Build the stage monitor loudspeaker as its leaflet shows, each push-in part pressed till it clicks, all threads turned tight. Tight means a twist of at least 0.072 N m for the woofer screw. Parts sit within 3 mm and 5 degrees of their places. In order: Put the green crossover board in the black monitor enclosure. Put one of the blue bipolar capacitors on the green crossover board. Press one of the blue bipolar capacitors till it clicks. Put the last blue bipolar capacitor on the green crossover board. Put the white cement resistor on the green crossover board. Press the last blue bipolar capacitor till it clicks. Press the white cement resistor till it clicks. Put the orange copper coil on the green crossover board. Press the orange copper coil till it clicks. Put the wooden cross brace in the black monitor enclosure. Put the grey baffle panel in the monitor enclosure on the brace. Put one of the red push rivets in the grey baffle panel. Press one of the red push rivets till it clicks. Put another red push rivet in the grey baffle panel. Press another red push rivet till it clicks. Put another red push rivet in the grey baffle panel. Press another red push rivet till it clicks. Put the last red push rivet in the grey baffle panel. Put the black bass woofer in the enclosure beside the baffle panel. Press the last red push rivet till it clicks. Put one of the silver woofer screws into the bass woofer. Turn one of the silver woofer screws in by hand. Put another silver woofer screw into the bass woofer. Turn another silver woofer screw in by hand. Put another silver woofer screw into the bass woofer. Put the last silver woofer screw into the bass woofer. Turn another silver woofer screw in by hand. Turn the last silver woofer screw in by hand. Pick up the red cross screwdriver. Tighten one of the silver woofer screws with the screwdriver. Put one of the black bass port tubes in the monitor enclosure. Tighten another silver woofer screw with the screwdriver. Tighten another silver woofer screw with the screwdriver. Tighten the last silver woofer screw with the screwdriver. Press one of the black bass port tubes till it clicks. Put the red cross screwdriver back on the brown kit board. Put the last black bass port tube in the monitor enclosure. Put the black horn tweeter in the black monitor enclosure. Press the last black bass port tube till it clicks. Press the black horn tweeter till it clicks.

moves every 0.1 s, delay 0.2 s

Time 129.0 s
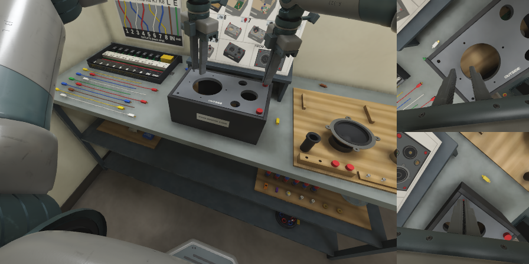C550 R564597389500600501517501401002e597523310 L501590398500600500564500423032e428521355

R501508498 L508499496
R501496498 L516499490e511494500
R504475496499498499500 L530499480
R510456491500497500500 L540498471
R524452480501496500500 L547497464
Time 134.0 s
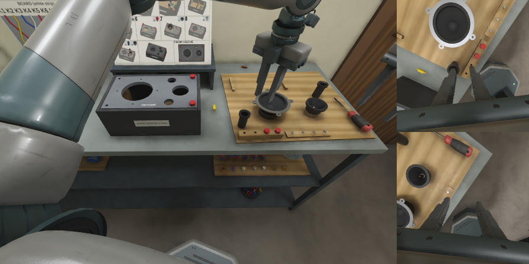C550 R627590344500600500544500410061e649518261 L553594361500600500564500423032e468516352

L520550478e527526500
L513543485e519524501
L506533492e511520502
L501519497
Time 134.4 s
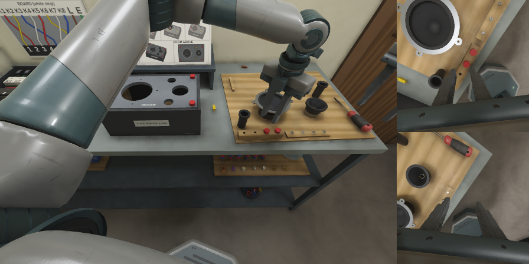C550 R627590344500600500544500410061e649518261 L561611353500600500563500423032e477523352

hold
hold
L499499499
hold
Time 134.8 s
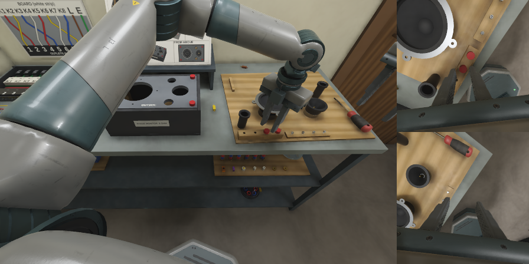C550 R627591344500600500544500410061e649518261 L562618352500600500564500423032e480528353

L499500499
L499505499
L499511499
L499516499
L499516500
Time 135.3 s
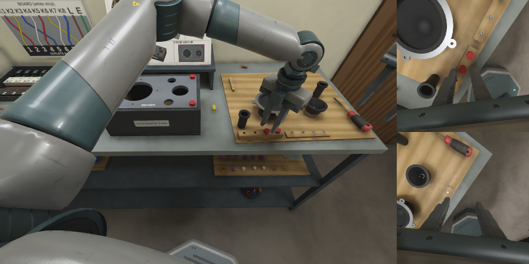C550 R627591344500600500544500410061e649518261 L562619352500600500563500423032e480528353

L499511500
hold
hold
hold
